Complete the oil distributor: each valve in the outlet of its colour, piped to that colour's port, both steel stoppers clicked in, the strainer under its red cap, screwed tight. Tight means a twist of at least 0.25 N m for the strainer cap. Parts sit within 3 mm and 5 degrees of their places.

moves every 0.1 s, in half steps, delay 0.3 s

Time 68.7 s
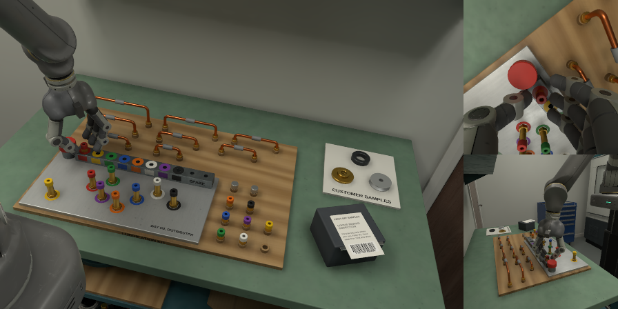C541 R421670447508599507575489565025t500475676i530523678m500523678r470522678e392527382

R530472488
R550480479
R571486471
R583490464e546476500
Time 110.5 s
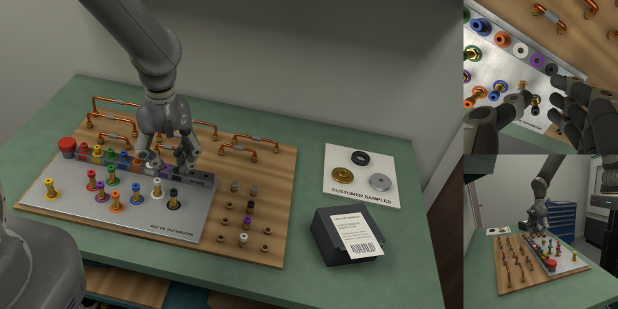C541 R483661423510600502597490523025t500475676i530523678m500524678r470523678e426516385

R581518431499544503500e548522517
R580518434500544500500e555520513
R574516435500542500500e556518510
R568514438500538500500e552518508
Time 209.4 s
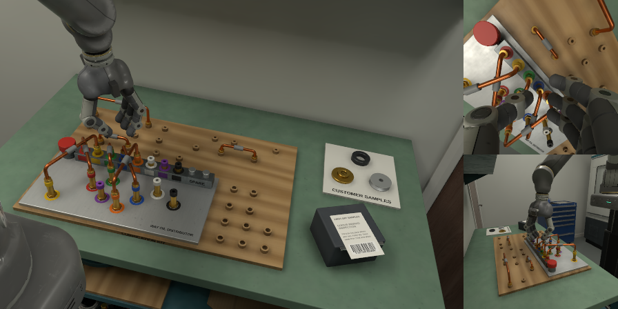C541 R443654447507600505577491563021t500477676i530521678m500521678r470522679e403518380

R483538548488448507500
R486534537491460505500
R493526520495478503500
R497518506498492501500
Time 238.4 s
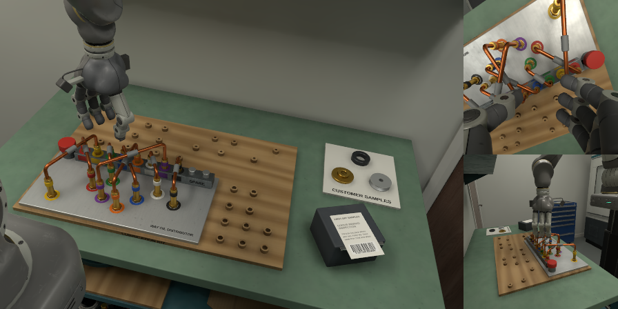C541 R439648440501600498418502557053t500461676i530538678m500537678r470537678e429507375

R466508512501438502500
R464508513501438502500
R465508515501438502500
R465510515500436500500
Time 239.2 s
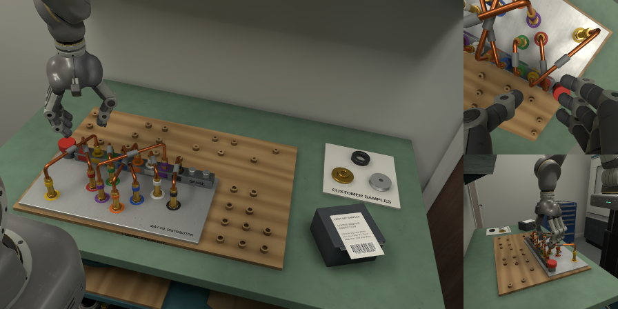C541 R423652446501600499407501462053t500461676i530538678m500537678r470537678e432511380

R464534513501440502500
R469534510500448500500
R478532510500460500500
R489526504501478502500
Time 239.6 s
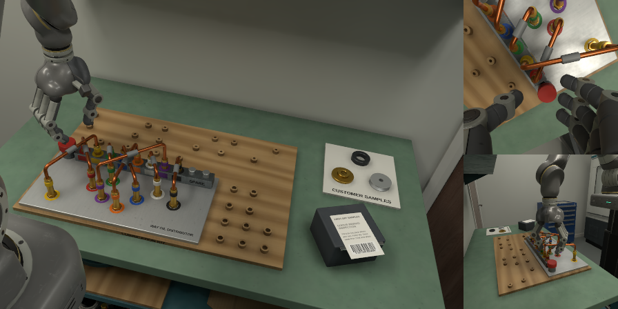C541 R415659449500600500436500423053t500461676i530538678m500537678r470537678e432517386

R496518500
R502510499
hold
hold
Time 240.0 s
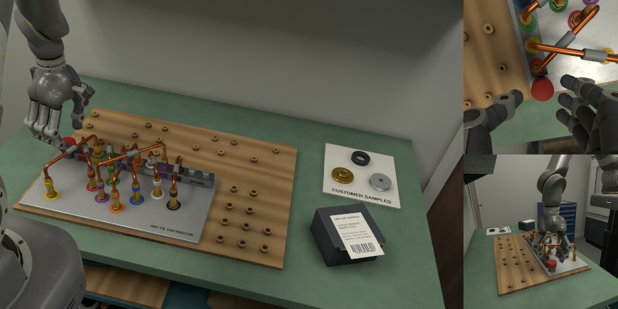C541 R410666451500600500457500409053t500461676i530538678m500537678r470537678e433522390

hold
R500506500
R500512500
R501518502
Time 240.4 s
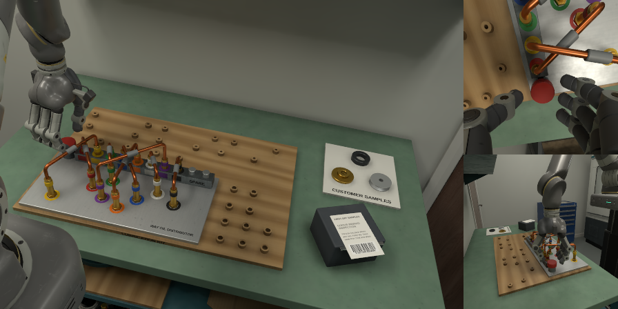C541 R411666451500600500457500410053t500461676i530538678m500537678r470537678e433522390

R500520500
R500518500
R500514500
hold
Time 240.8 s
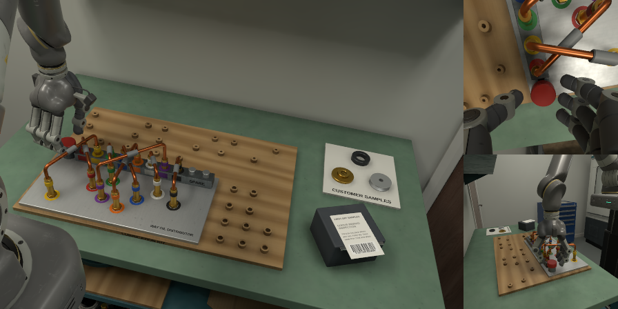C541 R411669451500600500457500410053t500461676i530538678m500537678r470537678e433524391

hold
hold
Rt500509500i500491500m500492500r500492500
Rt500512500i500488500m500488500r500488500
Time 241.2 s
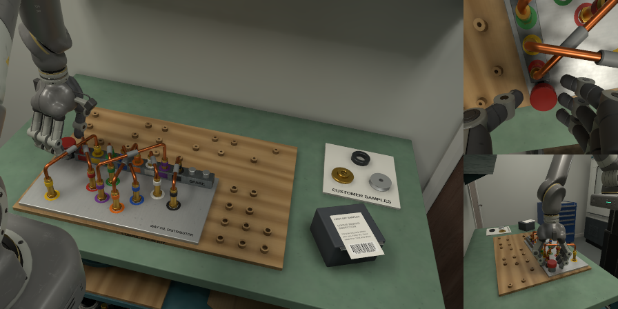C541 R411672451500600500457500410053t500461676i530538678m500537678r470537678e432526392

Rt500512500i500488500m500488500r500488500
Rt500508500m500499500
Rt500505498i500499499m500496498r500500499
Rt500516493i500495497m500490496r500496497
Rt500526488i500489495m500481494r500490496
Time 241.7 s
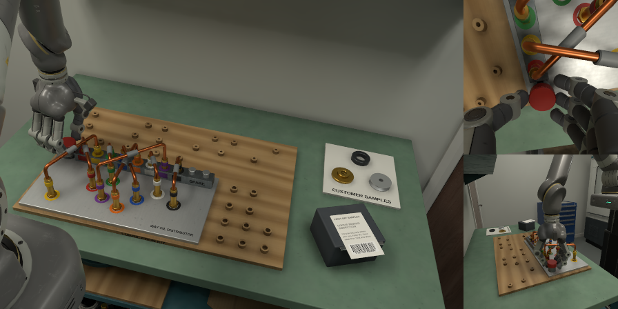C541 R411672450500600500457500410038t500471676i530526678m500532679r470526678e432526392

Rt500526488i500489496m500480494r500489496
R501498497500506500500t500527488i500489497m500476493r500489497
R500498496500518500500t500526489m500474493r500493498
R498498496501526497500i500495499m500473493
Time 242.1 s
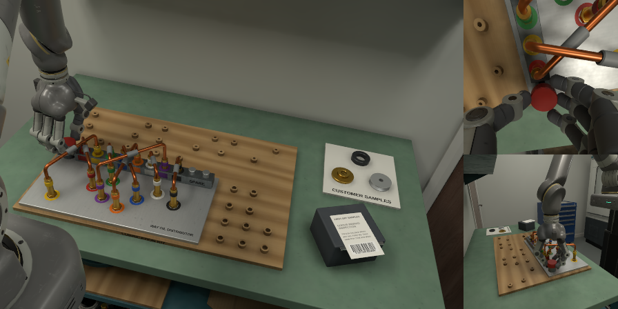C541 R411672451500600500457500410035t500475674i530519675m500534678r470520675e432526393

R497498495501530497500m500472493r500497500
R497498495500530500500i500497500m500470492
R497498495500528500500t500526489
R498498496502528499500
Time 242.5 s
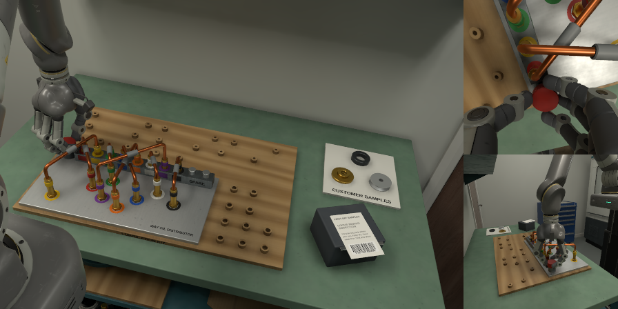C541 R411672451500600500445500417035t500477674i530511673m500535678r470512673e431526393

R495498496502530499500
R495498496500530500500
R495498498500530500500
R495498498502530499500
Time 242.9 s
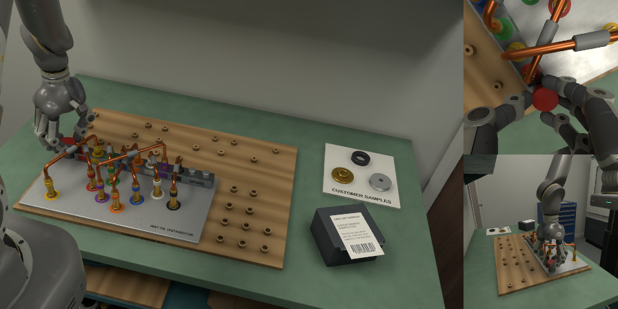C541 R411672451500600500426500433035t500477674i530510673m500535679r470511673e429525392

R495498498502530499500
R493498499502522499500
R493498499500512500500
hold
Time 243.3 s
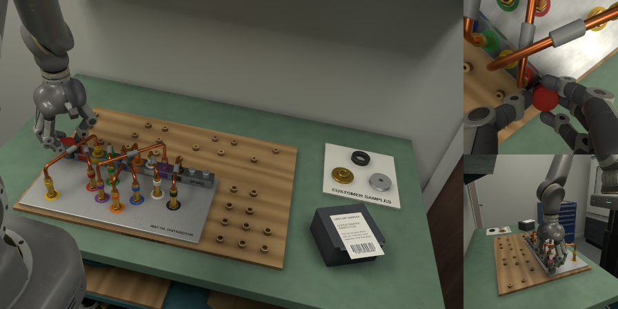C541 R412672451500600500415500448035t500477674i530510673m500535679r470510673e427525392

hold
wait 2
Rt500520492i500499499m500477494
Rt500508498m500490499
Rt500499500i500501500m500501500r500501500
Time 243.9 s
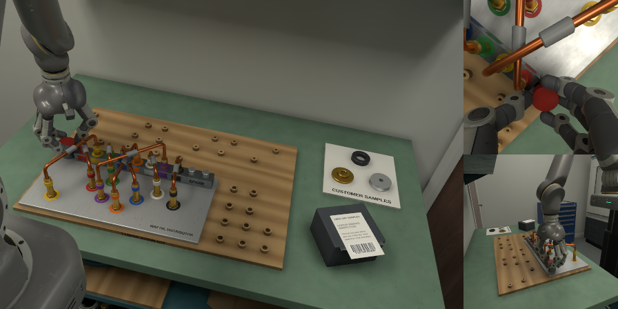C541 R412672451499600500411499454035t500477674i530509673m500535679r470510673e427525392

Rt500498500i500502500m500502500r500502500
Rt500497500i500504501m500503500r500504501
Rt500497500i500505501m500504500r500505501
Rt500488500i500524504m500510500r500519503
Rt500485500i500530504m500507499r500521503
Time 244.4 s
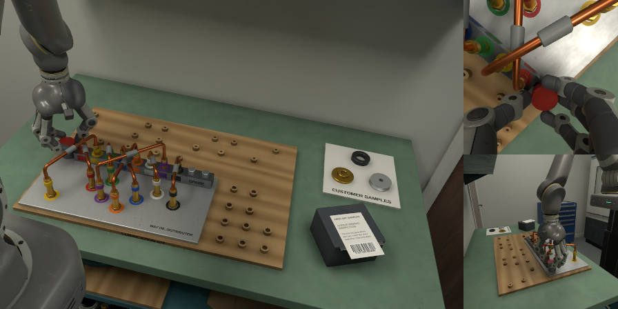C541 R411672451500600500411500454040t500474675i530510673m500537679r470511673e426525392

Rt500488500i500528503m500502499r500519503
Rt500495500i500511501m500496499r500511502
R500500500500498500500i500501501m500494500
R500500500500488500500m500495500r500503501
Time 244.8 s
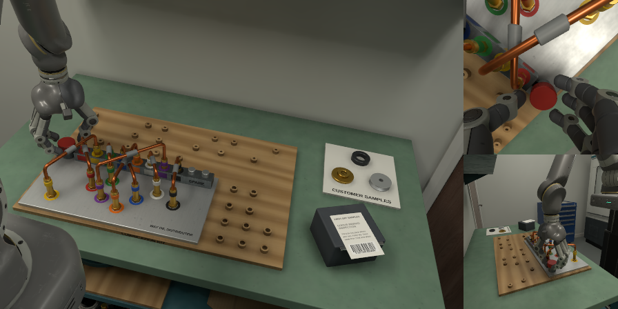C541 R411672451500600500411500455060t500461675i530537677m500544678r470532677e426525392

R500500500500478500500
R502500499500474500500m500498500e500500500
R502500499500472500500
R499500498500472500500
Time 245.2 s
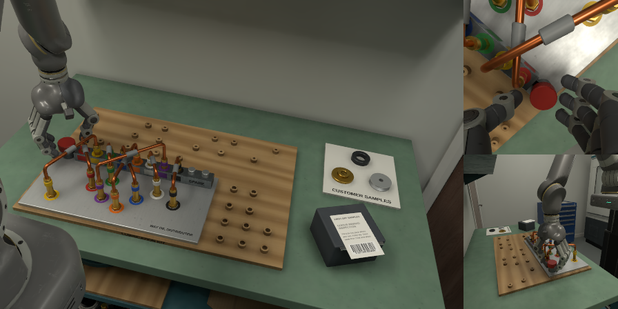C541 R411672451500600500415500447055t500460675i530538678m500539678r470537678e427525392

R500500500500472500500
R500500500500472500500
R500500500502472499500
R502500499500474500500
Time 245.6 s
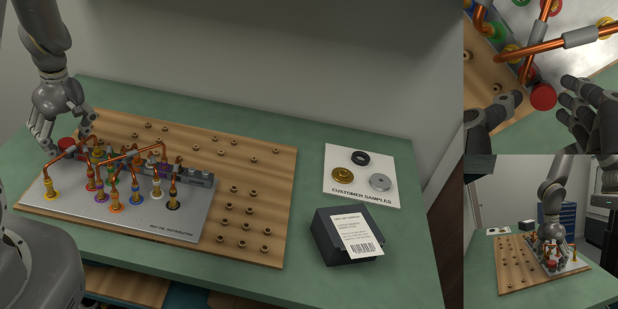C541 R411672451500600500429500430054t500460675i530538678m500538678r470537678e428525392

R500500500500474500500
R500500500500472500500
R500500500500472500500
R500500500500484500500
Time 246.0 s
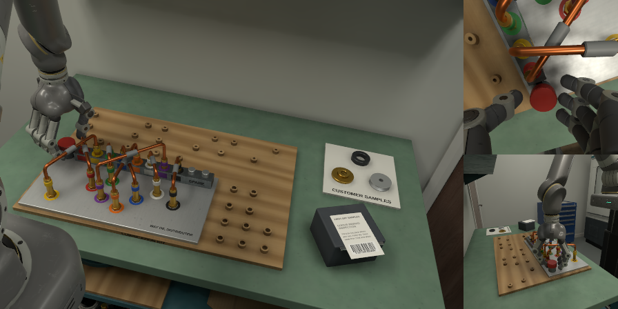C541 R411672451500600500443500418054t500460675i530538678m500538678r470537678e430525392

R500500500500496500500
hold
Rt500503500i500497500m500496500r500496500
Rt500511500i500488500m500488500r500488500
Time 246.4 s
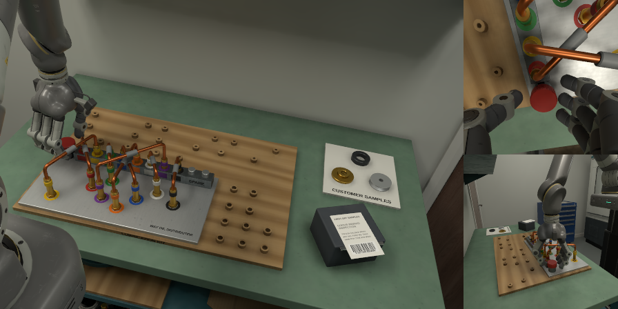C541 R411672451500600500457500410054t500460675i530538678m500538678r470537678e432526392

Rt500511500i500488500m500488500r500488500
Rt500511500i500488500m500499500r500488500
Rt500510500i500495500m500501499r500495500
Rt500501500i500495500m500502499r500495500
Rt500503499i500498499m500493498r500498499
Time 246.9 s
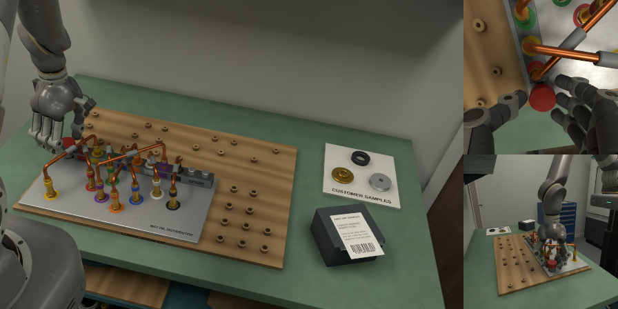C541 R410672450500600500457500410039t500470676i530526678m500532679r470526678e432526392

Rt500513495i500493497m500485497r500492497
Rt500525489i500488495m500479495r500487495
Rt500529487i500487495m500478494r500486495
Ri500489497m500476494
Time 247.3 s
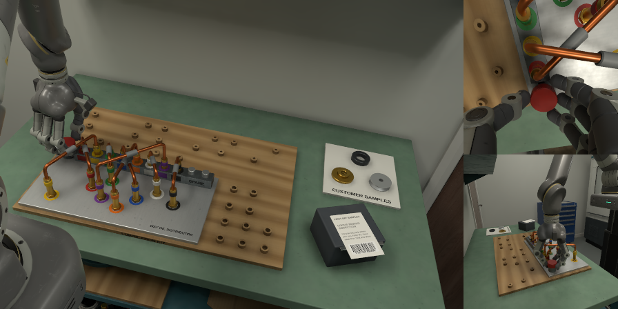C541 R411672451500600500457500410038t500472676i530522678m500534678r470521678e432526392

R500498496500510500500t500527488m500473493
R500498496500522500500m500472492r500495499
R500498496500528500500t500527488i500498500
R498498496500528500500m500471492
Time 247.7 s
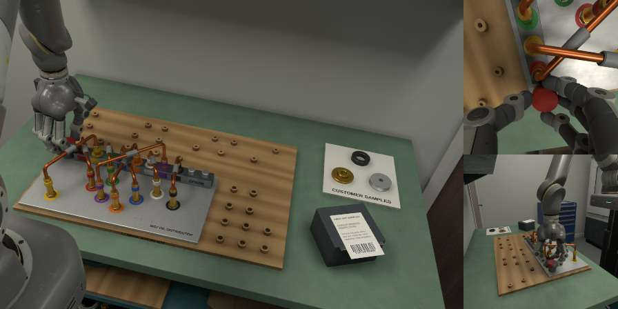C541 R411672451500600500454500411035t500477674i530508673m500535679r470511674e432526393

R497498495502530499500
R497498495502532499500t500524489i500501500r500501500
R497498495500532500500t500523490i500502501m500471492
R497498495500532500500t500522491m500472492r500502501
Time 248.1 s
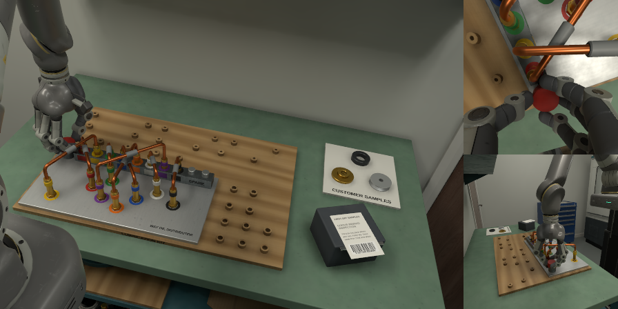C541 R411672451500600500437500422035t500478674i530506673m500536679r470508674e430526392

R495498496500532500500
R495498496500532500500t500521491
R495500498502532499500
R494500501502530499500
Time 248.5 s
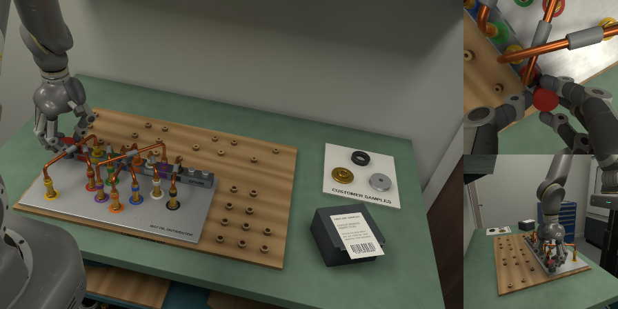C541 R412672451500600500422500438035t500477674i530508673m500536679r470510674e428525392

R495500498500520500500
Rt500520492i500502501m500473493r500497499
hold
hold
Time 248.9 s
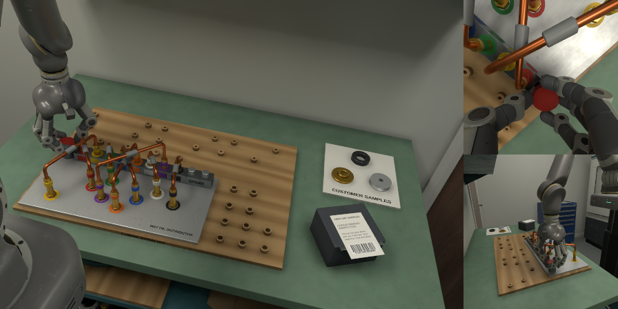C541 R412672451500600500412500453035t500477674i530508673m500536679r470510675e426525392

Rt500511496i500501500m500485497r500500499
Rt500501500i500499500m500499500r500501501
Rt500499500i500501500m500501500r500503501
Rt500498500i500503500m500503500r500504501
Rt500497499i500505500m500504499r500505500
Rt500493500i500515502m500506499r500513501
